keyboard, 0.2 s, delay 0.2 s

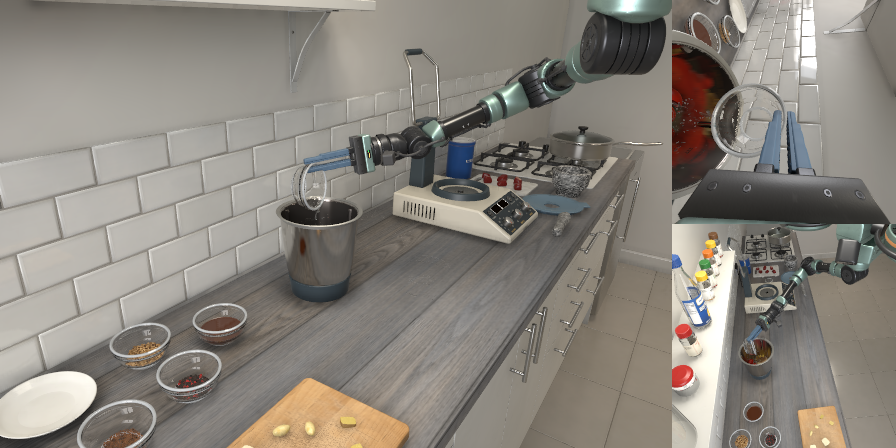R -54 277 1022, -96 15 -25, -18 -98 9, 7. Camera 575, 0 38 93, 100 0 0

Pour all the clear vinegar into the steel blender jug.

> d10 r2 s4 i2 q4 j7 x7
